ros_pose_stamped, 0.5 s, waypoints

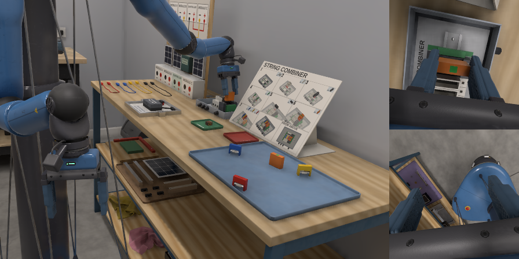R 359 -268 54, 11 -2 -99, -79 -61 -8, 94. L 191 792 101, 31 -16 -94, -47 -88 0, 43. Base. Camera 888 -737 472, -47 82 -32, 85 52 8
right_pose: {position: {x: 0.3590, y: -0.2679, z: 0.0536}, orientation: {x: -0.894, y: 0.443, z: -0.055, w: 0.015}}
right_gripper: {position: 0.0940}
left_pose: {position: {x: 0.1908, y: 0.7920, z: 0.1012}, orientation: {x: 0.956, y: -0.237, z: 0.170, w: 0.042}}
left_gripper: {position: 0.0435}
base: {forward: 0.0000, left: 0.0000, turn_left: 0.000}

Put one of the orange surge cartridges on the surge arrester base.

right_pose: {position: {x: 0.3588, y: -0.2685, z: 0.0535}, orientation: {x: -0.894, y: 0.443, z: -0.055, w: 0.015}}
left_pose: {position: {x: 0.1907, y: 0.7953, z: 0.0950}, orientation: {x: 0.956, y: -0.237, z: 0.169, w: 0.041}}
left_gripper: {position: 0.0326}
